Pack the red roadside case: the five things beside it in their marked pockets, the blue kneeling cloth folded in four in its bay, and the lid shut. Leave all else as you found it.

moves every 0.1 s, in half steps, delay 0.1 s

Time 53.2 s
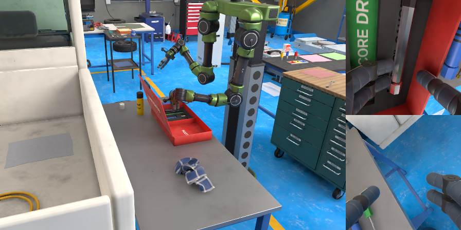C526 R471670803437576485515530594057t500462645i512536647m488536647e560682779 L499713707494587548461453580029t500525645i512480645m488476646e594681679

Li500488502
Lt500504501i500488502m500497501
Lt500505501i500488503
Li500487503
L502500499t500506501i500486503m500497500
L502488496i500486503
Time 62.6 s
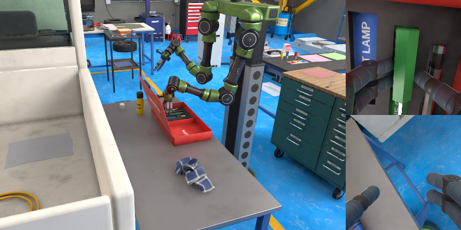C526 R463673793445583486515526595057t500462645i512536647m488536647e556682783 L487715693492600497464500593023t500521645i512480646m488481646e582679680

R417536384507482475500 L504440499t500509500i500493500m500490500
R417540387507482475500 L508424494500500503500t500507500i500494500m500493500
R415542388506482478500 L519420474501496509500
R414544390506482478500 L533426447506490515500
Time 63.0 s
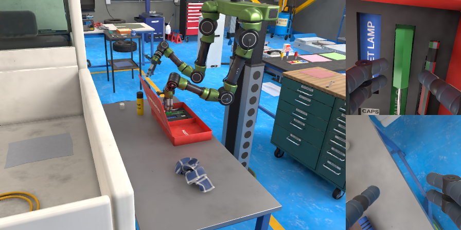C526 R449679775460590486509519598057t500462645i512536647m488536647e543680785 L488708693492600497465500593039t500528645i512473646m488472646e581679680

R412544391506484478500 L549440418508484519500
R412544391508486477500 L562450397511480522500
R414542390509486479500 L571454386509478523500
R414542390509488479500 L575454385509478523500
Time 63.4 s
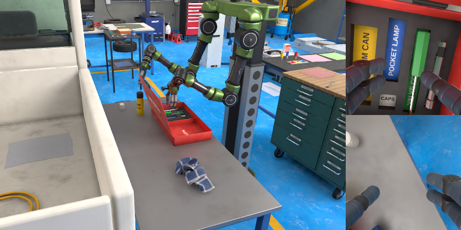C526 R435686758473595486502515599057t500462645i512536647m488536647e527676782 L494697682483598500458492591041t500530645i512472647m488471646e588680678

R414540387510488480500 L579452387509478523500
R416540386510488480500 L581450390509476523500
R419538383512488479500 L584448393509476523500
R423536383515490480500 L586448397509476523500
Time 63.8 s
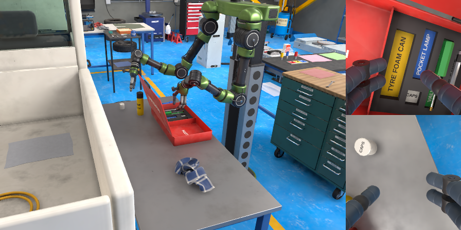C526 R423693742484598490498510600057t500462645i512536647m488536647e510668774 L504691666471596503450482585041t500530645i512471647m488471646e600682679

R437528395513492481500 L589448397509476523500
R451522414513494483500 L591448400509474523500
R472512447 L595450403507474524500
L599452405505472524500
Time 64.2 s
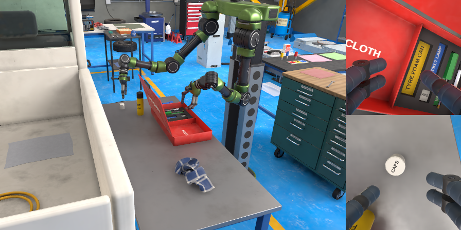C526 R410699723498600498492502600057t500462645i512536647m488536647e493654764 L519681647456590504442469575041t500530645i512471647m488471646e606682683

R498500494500498500500 L604458408503472525500
L609462412503470525500
L613468421503468528500
L614472429503466528500
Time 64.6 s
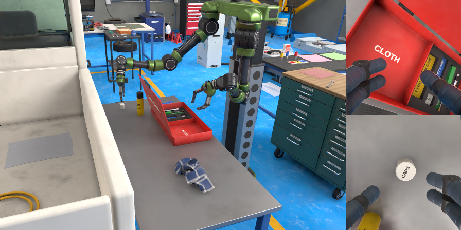C526 R409700720500600500491500600057t500462645i512536647m488536647e490650761 L535674632444583499436458565041t500530645i512471647m488471646e607681688

L603480444500468524500
L583484458500474520500
L554492476499484513500
hold
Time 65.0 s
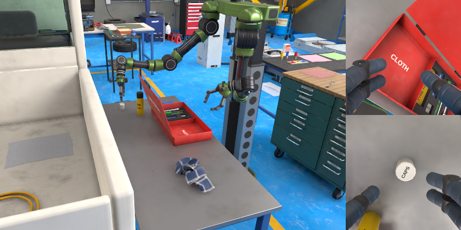C526 R408700720500600500491500600057t500462645i512536647m488536647e490650762 L551669622433574489433448553041t500530645i512471647m488471646e604681693

hold
L504500499500498500500
hold
R503498500 L503498500
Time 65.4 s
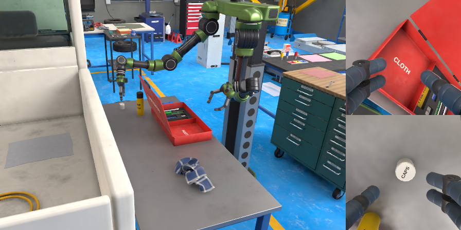C526 R408700720500600500491500600057t500462645i512536647m488536647e490650762 L554669620432572486433446551041t500530645i512471647m488471646e604681694

R501512502
R500536503
R498556504
R496566505
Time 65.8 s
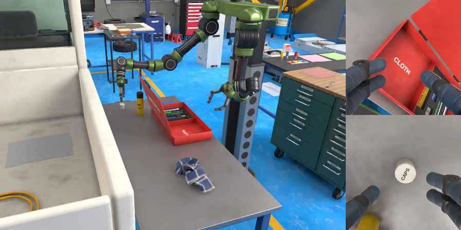C526 R408702720500600500491500600057t500462645i512536647m488536647e490649762 L554669620432572486433446550041t500530645i512471647m488471646e604681694

R498562504
R500552503
R503536500
R503520500
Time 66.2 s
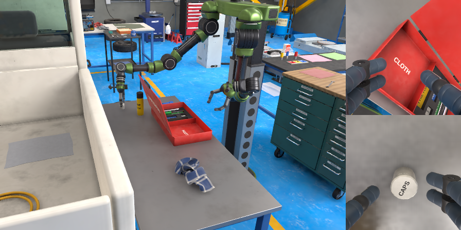C526 R408713720500600500491500600057t500462645i512536647m488536647e489648762 L554669620432572486433446550041t500530645i512471647m488471646e604681694

hold
hold
hold
Rt500504500i500495500m500495500
Rt500505500
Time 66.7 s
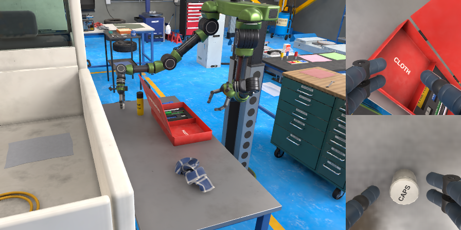C526 R408715720500600500491500600057t500462645i512536647m488536647e489648762 L554669620432572486433446550041t500530645i512471647m488471646e604681694

Rt500505500i500495500m500495500
Rt500505500i500494500m500494500
Rt500505500i500494500m500494500
Rt500505500i500494500m500494500
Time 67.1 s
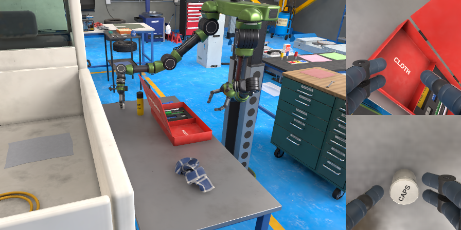C526 R408715720500600500491500600045t500468645i512530647m488530647e489648762 L554669620432572486433446550041t500530645i512471647m488471646e604681694

Rt500505500i500494500m500494500
Rt500505500i500494500m500494500
Rt500505500i500494500m500494500
Rt500505500i500494500m500494500
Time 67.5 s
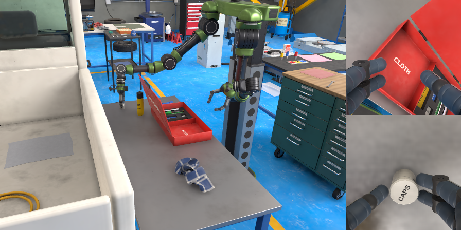C526 R408715720500600500491500600034t500473645i512524647m488524647e489648762 L554669620432572486433446550041t500530645i512471647m488471646e604681694

Rt500501500i500494500m500494500
Rt500503499i500497499m500497499
Rt500507498i500495498m500495498
Rt500513496i500493497m500493497
Ri500492497
Ri500491497m500491497
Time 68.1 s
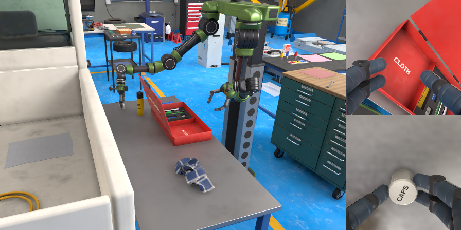C526 R408715720500600500491500600027t500476645i512520647m488520647e489648762 L554669620432572486433446550041t500530645i512471647m488471646e604681694

hold
hold
R503478500
R504456502
R517428503496502505500
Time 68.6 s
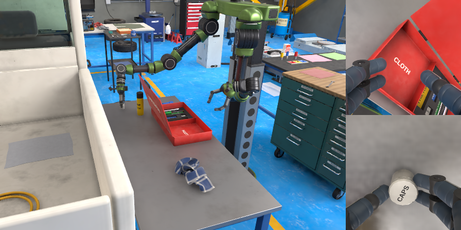C526 R408715720500600500491500600027t500476645i512520647m488520647e489648762 L554669620432572486433446550041t500530645i512471647m488471646e604681694

R536408506494504509500
R563396512490506514500
R586392517490506517500
R606402520490506517500
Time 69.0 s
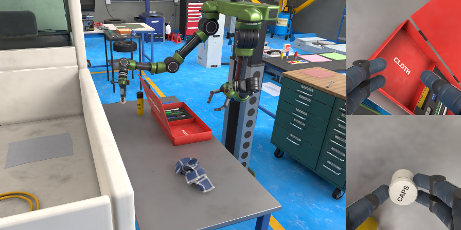C526 R411702721495600497493503600027t500476645i512520647m488520647e496656764 L554669620432572486433446550041t500530645i512471647m488471646e604681694

R620414517493504517500
R630430506495504513500
R636446491497502510500
R639464474499498506500
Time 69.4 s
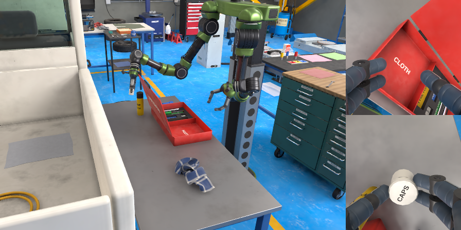C526 R429687723485599492495507600027t500476645i512520647m488520647e512668767 L554669620432572486433446550041t500530645i512471647m488471646e604681694

R640482462498494501500
R638496448499492498500
R635508441501490494500
R633516435501486492500
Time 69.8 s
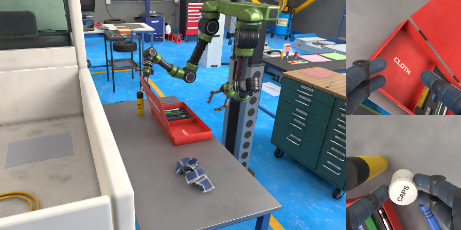C526 R450683718482598491493508599027t500476645i512520647m488520647e526675768 L554669620432572486433446550041t500530645i512471647m488471646e604681694

R629524433502484489500
R627530434502482489500
R626534435503482488500
R628536438505482487500
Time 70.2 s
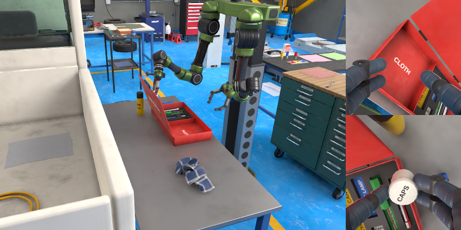C526 R471686707488599491485507599027t500476645i512520647m488520647e537678768 L554669620432572486433446550041t500530645i512471647m488471646e604681694

R629540443505482487500
R629544447505480487500
R628548453506480488500
R629554457506480488500
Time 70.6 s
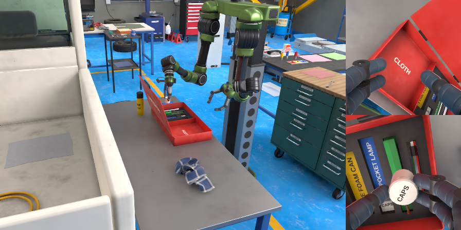C526 R492692697495600494476505597027t500476645i512520647m488520647e545680769 L554669620432572486433446550041t500530645i512471647m488471646e604681694

R624560463509482491500
R602564471508486494500
R574560479507492500500
R542542490
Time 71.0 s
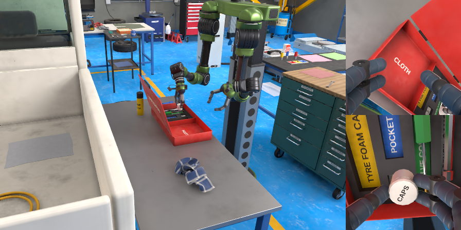C526 R512702691500600498466502594027t500476645i512520647m488520647e551681772 L554669620432572486433446550041t500530645i512471647m488471646e604681694

R519522496
hold
hold
hold
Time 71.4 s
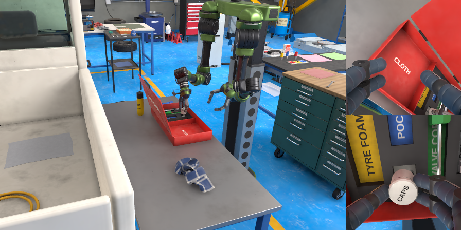C526 R517707689500600500465500594027t500476645i512520647m488520647e553681774 L554669620432572486433446550041t500530645i512471647m488471646e604681694

R501500502
R501504502
R501508502
R502512503
R502514503
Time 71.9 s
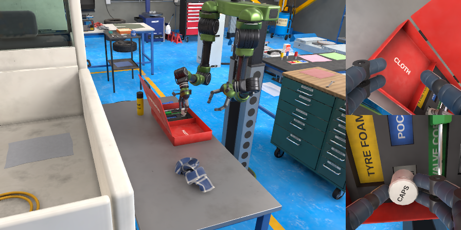C526 R517708689500600500465500594027t500476645i512520647m488520647e554681774 L554669620432572486433446550041t500530645i512471647m488471646e604681694

R502514503
R501514502
R501514502
R501516502
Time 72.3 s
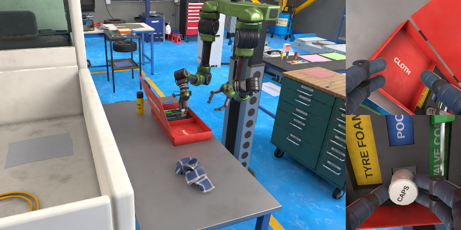C526 R517710689500600500465500594027t500477645i512520647m488520647e554681775 L554669620432572486433446550041t500530645i512471647m488471646e604681694

R501516502
R501510502
hold
hold
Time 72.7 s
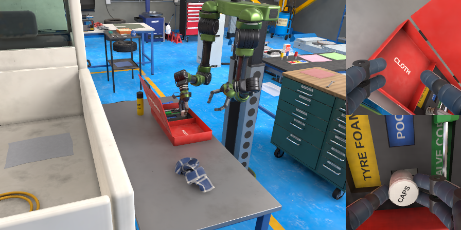C526 R517713689500600500465500594026t500477645i512520647m488520647e554681776 L554669620432572486433446550041t500530645i512471647m488471646e604681694

hold
Rt500506498i500494498m500494498
Rt500501500i500498500m500499500
Rt500499500i500501500m500501500
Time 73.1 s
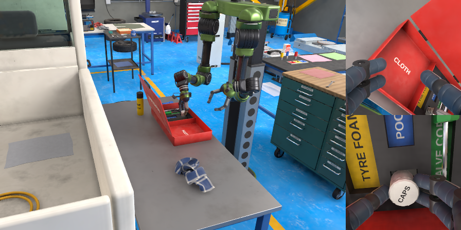C526 R517713689500600500465500594026t500477645i512520647m488520647e554681776 L554669620432572486433446550041t500530645i512471647m488471646e604681694

Rt500497500i500502500m500502500
Rt500496500i500503500m500503500
Rt500494500i500507500m500507500
Rt500486501i500515500m500515500
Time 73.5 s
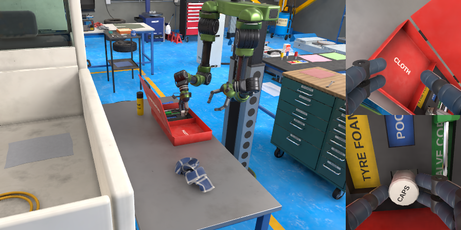C526 R517713689500600500465500594031t500474645i512523647m488522647e554681776 L554669620432572486433446550041t500530645i512471647m488471646e604681694

Rt500484501i500518500m500518500
Rt500488500i500514499
hold
hold
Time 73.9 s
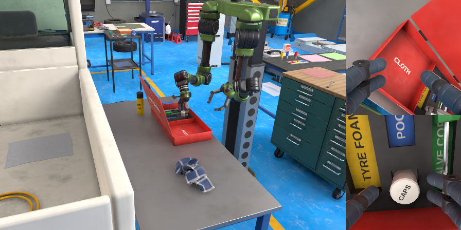C526 R517713689500600500465500594062t500459646i512539647m488538647e554681776 L554669620432572486433446550041t500530645i512471647m488471646e604681694

Ri500501500
hold
R501498502
R501492502
R501476502
R501458502
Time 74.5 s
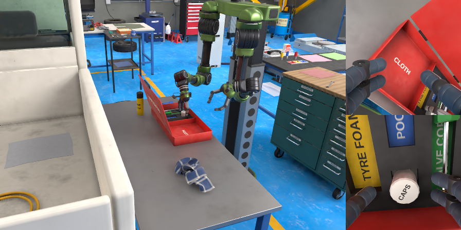C526 R517712689500600500465500594067t500458645i512542647m488541647e554681776 L554669620432572486433446550041t500530645i512471647m488471646e604681694

R501436502
R498420504498500497500
R487414509498504487500
R473416517495510476500
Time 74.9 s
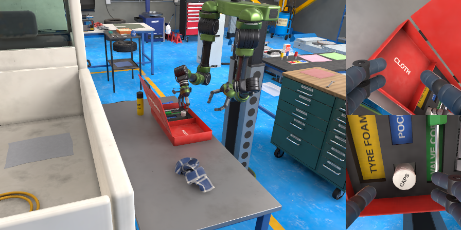C526 R517702689501600499465501594067t500458645i512542647m488541647e553681773 L554669620432572486433446550041t500530645i512471647m488471646e604681694

R449428529497518468500
R430440540497524465500
R412454553497530465500
R403464560496532466500
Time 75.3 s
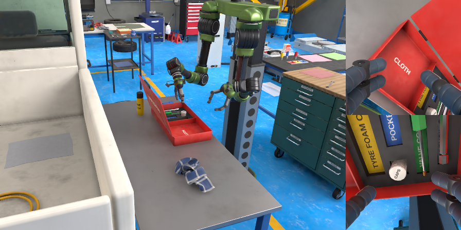C526 R509691693517598496475508596067t500458645i512542647m488541647e547680768 L554669620432572486433446550041t500530645i512471647m488471646e604681694

R397474566495536469500
R396480567496538471500
R395484570497538472500
R394486568496538473500
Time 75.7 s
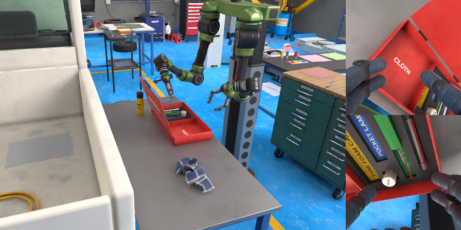C526 R493687703533594488497514599067t500458645i512542647m488541647e538679768 L554669620432572486433446550041t500530645i512471647m488471646e604681694

R394488568494540475500
R393490567494540475500
R392492565493540476500
R391494561493540476500
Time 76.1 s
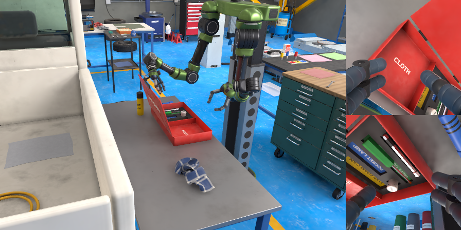C526 R475685714543587477520515597067t500458645i512542647m488541647e529677770 L554669620432572486433446550041t500530645i512471647m488471646e604681694

R388496553490540475500
R387498544490538473500
R383500532490536473500
R381506516489534471500
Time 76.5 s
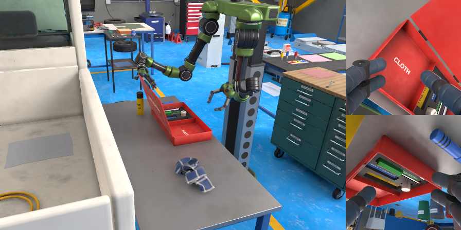C526 R457684721549579463543515589067t500458645i512542647m488541647e519673773 L554669620432572486433446550041t500530645i512471647m488471646e604681694

R380510494490532468500
R389520471490528465500
R406530447489520461500
R430538432491514460500
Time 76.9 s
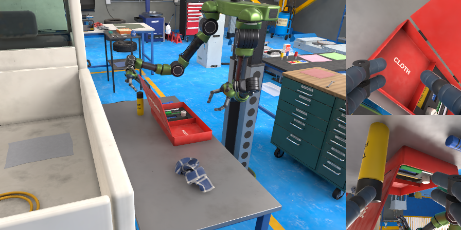C526 R440686721555568451558511580067t500458645i512542647m488541647e504665774 L554669620432572486433446550041t500530645i512471647m488471646e604681694

R460538433493508463500
R484532443496504473500
R499520464498500484500
hold
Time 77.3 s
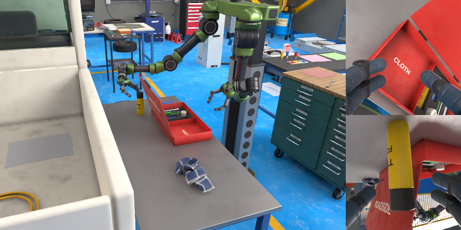C526 R431692710565551444564501577067t500458645i512542647m488541647e491653770 L554669620432572486433446550041t500530645i512471647m488471646e604681694

R504502495
hold
hold
R520510486
R536522472
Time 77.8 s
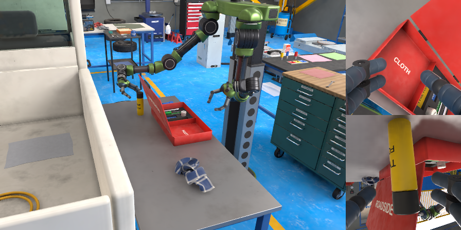C526 R431693709567550445564500577067t500458645i512542647m488541647e489651769 L554669620432572486433446550041t500530645i512471647m488471646e604681694

R549532462
R549532462
R544528466
R535524473
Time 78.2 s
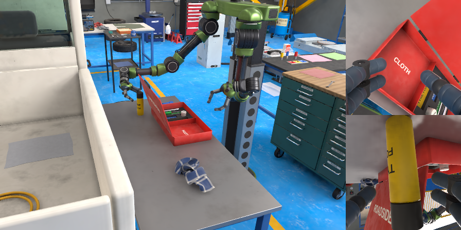C526 R437697704567550445564500577067t500458645i512542647m488541647e495656767 L554669620432572486433446550041t500530645i512471647m488471646e604681694

R524516483
R514508492
hold
hold
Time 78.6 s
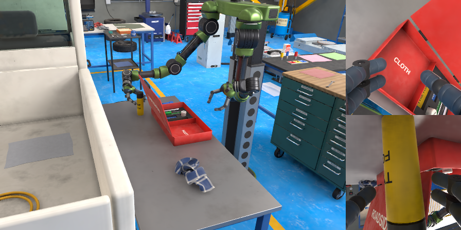C526 R442700700567550445564500577067t500458645i512542647m488541647e498659766 L554669620432572486433446550041t500530645i512471647m488471646e604681694

Rt500504500i500496500m500496500
Rt500505500i500495500m500495500
Rt500505500i500495500
Rt500505500i500495500m500495500
Rt500505500i500495500m500495500
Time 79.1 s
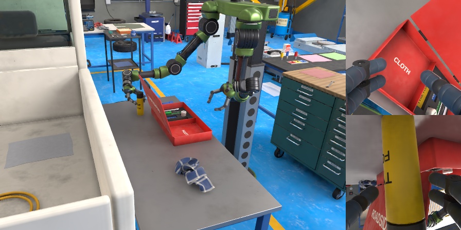C526 R442700700567550445564500577059t500462645i512538647m488538647e499659766 L554669620432572486433446550041t500530645i512471647m488471646e604681694

Rt500505500i500495500m500495500
Rt500505500i500495500m500495500
Rt500505500i500495500m500495500
Rt500505500i500495500m500494500
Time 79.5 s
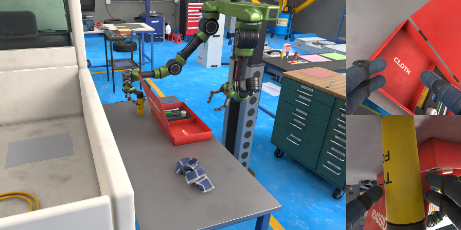C526 R442700700567550445564500577049t500467645i512533647m488533647e499659766 L554669620432572486433446550041t500530645i512471647m488471646e604681694

Rt500505500i500495500m500494500
Rt500502500i500495500m500494500
Rt500504499i500497499m500496499
Rt500515495i500489497m500488496
Rt500525490i500481494m500481493
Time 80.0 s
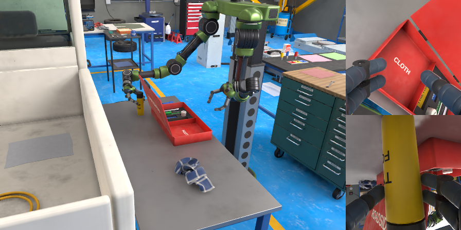C526 R442700700567550445564500577041t500470645i512528647m488528647e498659766 L554669620432572486433446550041t500530645i512471647m488471646e604681694

Rt500528489i500479494m500478493
Ri500478493m500478493
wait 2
R501484512500500503500
R499470526499500506500
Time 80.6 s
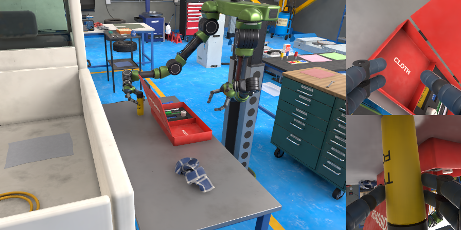C526 R442700700567550445564500577037t500473644i512528646m488527646e499659766 L554669620432572486433446550041t500530645i512471647m488471646e604681694

R499452547500496510500
R505440565500492517500
R528436571501488526500
R552436566501486536500
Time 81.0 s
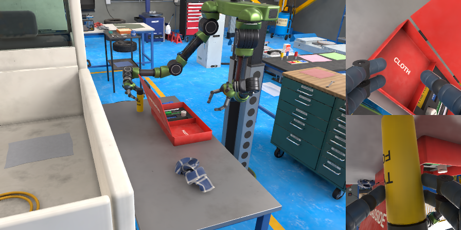C526 R441695706565553446563503578037t500473644i512528646m488527646e501661769 L554669620432572486433446550041t500530645i512471647m488471646e604681694

R577442553502482540500
R586448542501480543500
R591458524501480543500
R590470509500480544500
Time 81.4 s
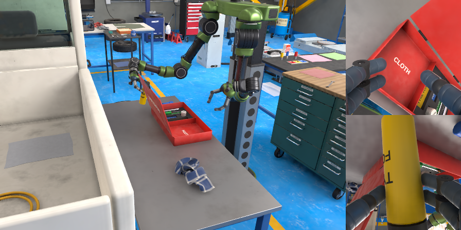C526 R450686716556567451554515583037t500473644i512528646m488527646e512669773 L554669620432572486433446550041t500530645i512471647m488471646e604681694

R590478499501480546500
R590482495501480546500
R590484492503480545500
R590486488503480545500
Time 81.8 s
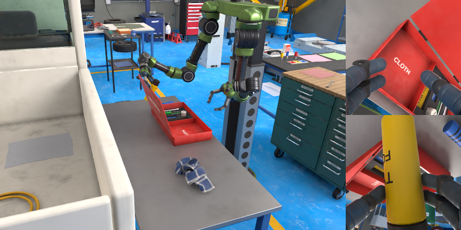C526 R462682717544579457542525587037t500473644i512528646m488527646e525676774 L554669620432572486433446550041t500530645i512471647m488471646e604681694

R586494476503480545500
R583504458500480544500
R581512445500480544500
R579518439501480546500
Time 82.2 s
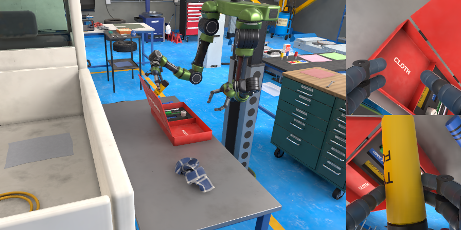C526 R477681713524589462522533592037t500473644i512528646m488527646e539680775 L554669620432572486433446550041t500530645i512471647m488471646e604681694

R579520436501480546500
R578522434501480546500
R578526427500480544500
R577532418500480544500
